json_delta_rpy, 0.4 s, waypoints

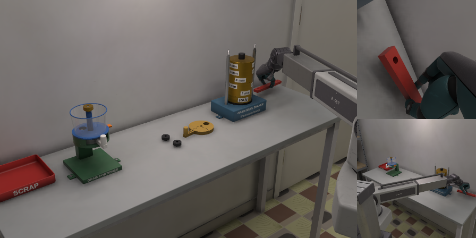R 616 -637 43, -13 -49 -86, 97 -25 0, 3, tips 15 32 121, 15 67 122, 6 32 76, -8 29 71, -16 30 62. Camera -3 1144 765, 47 -77 -44, -85 -52 0

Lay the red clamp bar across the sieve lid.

{"arm": {"position": {"x": 11.1, "y": 50.0, "z": 135.0}, "rotation": {"roll": 0.7, "pitch": -0.4, "yaw": -0.5}, "grip": 0.00, "thumb": {"thumb_x": 0.9, "thumb_y": 7.6, "thumb_z": -2.4}, "index": {"index_x": 1.1, "index_y": -8.8, "index_z": -1.7}, "middle": {"middle_x": -0.1, "middle_y": -0.1, "middle_z": -0.2}, "ring": {"ring_x": -0.3, "ring_y": -0.1, "ring_z": -2.9}, "little": {"little_x": 0.7, "little_y": 0.8, "little_z": 1.9}}}
